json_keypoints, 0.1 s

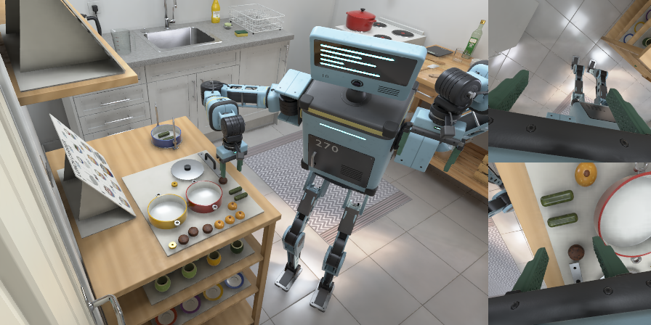R 358 -330 109, -1 1 -100, 92 -39 -1, 63. L 341 266 435, 0 0 -100, 0 -100 0, 110. Base. Camera 1240 226 970, -69 -39 -62, -53 84 6
{"right": {"points": [358.3, -331.4, 228.7, 319.2, -313.7, 109.2, 395.9, -346.6, 108.3]}, "left": {"points": [340.7, 265.7, 554.7, 341.1, 200.5, 434.7, 340.9, 330.5, 434.6]}, "base": [0.0, 0.0, 0.000]}

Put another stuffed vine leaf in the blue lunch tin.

{"right": {"points": [368.2, -289.3, 210.9, 330.5, -271.4, 90.9, 406.9, -304.9, 90.9]}, "left": {"points": [340.7, 265.9, 554.6, 341.1, 200.6, 434.7, 340.9, 330.6, 434.4]}, "base": [-0.1, -0.2, 0.000]}
